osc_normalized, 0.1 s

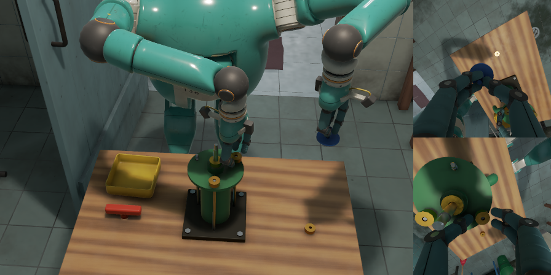R 482 59 205, -14 8 -99, -86 48 16, 31, tips 0 -25 145, 12 23 146, -12 23 146. L 505 263 301, -8 7 -99, 81 -58 -11, 0, tips 0 8 145, 12 -7 146, -12 -7 146. Base. Camera 1347 -26 1049, -74 1 -67, 3 100 -1

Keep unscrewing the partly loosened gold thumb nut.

[0.000, 0.000, 0.000, 0.000, 0.000, 0.000, 0.62, 0.000, 0.006, 0.000, 0.000, -0.013, 0.000, 0.000, -0.013, 0.000, 0.000, 0.000, 0.000, 0.000, 0.000, 0.000, 1.00, 0.000, 0.000, 0.000, 0.000, 0.000, 0.000, 0.000, 0.000, 0.000, 0.000, 0.000, 0.000]
